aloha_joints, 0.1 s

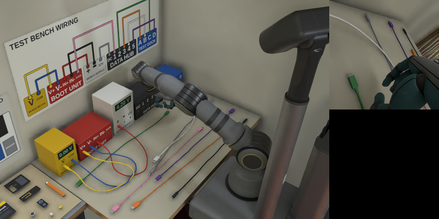R joints -20 54 -46 65 9 90 129, 513 -121 55, 12 -2 -99, -83 -55 -9, 7, tips 15 26 91, 15 54 92, 5 36 62. Torso joints 502. Base. Camera -228 869 995, 48 -64 -61, -79 -61 2
[-0.341, 0.947, -0.807, 1.137, 0.161, 1.572, 2.251, 0.08, 0.015, 0.026, 0.091, 0.015, 0.054, 0.092, 0.005, 0.036, 0.062, 0.502, 0.000, 0.000, 0.000]

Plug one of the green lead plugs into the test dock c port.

[-0.266, 1.007, -0.791, 1.025, 0.255, 1.693, 2.388, 0.08, 0.014, 0.025, 0.090, 0.014, 0.054, 0.091, 0.005, 0.036, 0.062, 0.502, 0.000, 0.000, 0.000]
